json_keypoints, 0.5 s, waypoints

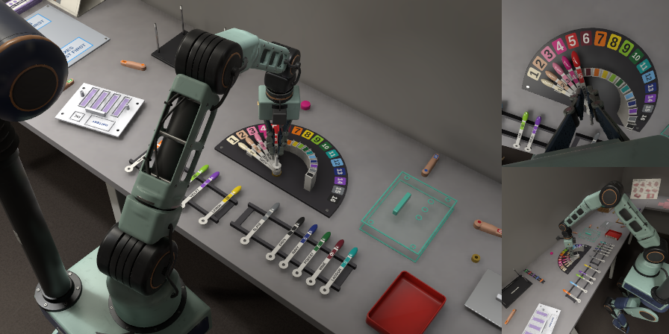R 555 138 54, 0 0 -100, 70 -72 0, 9. Base. Camera -277 -563 1238, 47 45 -76, 69 -72 0
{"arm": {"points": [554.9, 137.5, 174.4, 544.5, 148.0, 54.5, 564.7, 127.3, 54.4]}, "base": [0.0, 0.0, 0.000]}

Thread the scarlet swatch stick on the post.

{"arm": {"points": [555.1, 137.6, 167.1, 548.0, 144.9, 47.1, 562.0, 130.6, 47.1]}, "base": [0.0, 0.1, 0.000]}
